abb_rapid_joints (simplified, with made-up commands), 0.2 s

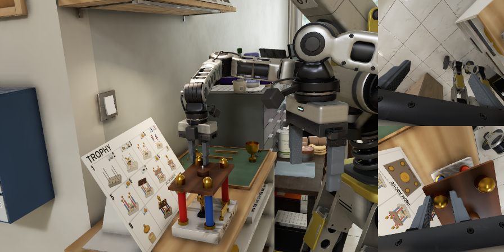R joints 100 35 -106 100 97 -79 -165, 447 -133 167, 0 0 -100, -74 67 0, 33. L joints 138 77 -118 117 -72 102 -140, 342 344 305, 0 0 -100, 0 -100 0, 110. Torso joints 436. Base. Camera 629 843 535, -15 -96 -25, -98 17 -6
T_ROB_R: MoveAbsJ [100.2,34.8,-106.0,99.8,96.8,-78.8,-164.8], v10, fine, tool0;
T_ROB_R: g_MoveTo 33.4;
T_ROB_L: MoveAbsJ [138.1,76.7,-118.1,117.1,-72.1,102.2,-140.3], v10, fine, tool0;
T_ROB_L: g_MoveTo 110.0;
Set_torso [435.6];
Set_base [0.0,0.0,0.0];

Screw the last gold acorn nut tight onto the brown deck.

T_ROB_R: MoveAbsJ [101.1,34.5,-107.2,99.6,97.5,-78.0,-138.1], v30, fine, tool0;
T_ROB_R: g_MoveTo 21.4;
